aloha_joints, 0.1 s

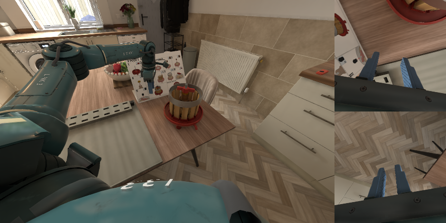R joints 121 64 -101 110 -72 101 -134, 399 -299 277, 0 0 -100, 0 100 0, 20. L joints 101 46 -106 66 -79 86 -49, 568 359 163, 0 0 -100, -92 -38 0, 44. Torso joints 334. Base. Head 26 43. Camera 104 36 507, 66 32 -68, 43 -90 0
[1.766, 0.795, -1.850, 1.147, -1.387, 1.500, -0.851, 0.40, 2.105, 1.122, -1.767, 1.927, -1.256, 1.755, -2.333, 0.18, 0.334, 0.000, 0.000, 0.000, 0.449, 0.751]

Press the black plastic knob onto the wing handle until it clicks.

[1.719, 0.859, -1.860, 1.109, -1.402, 1.455, -0.810, 0.40, 2.105, 1.122, -1.767, 1.928, -1.256, 1.755, -2.332, 0.18, 0.334, 0.000, 0.000, 0.000, 0.447, 0.750]
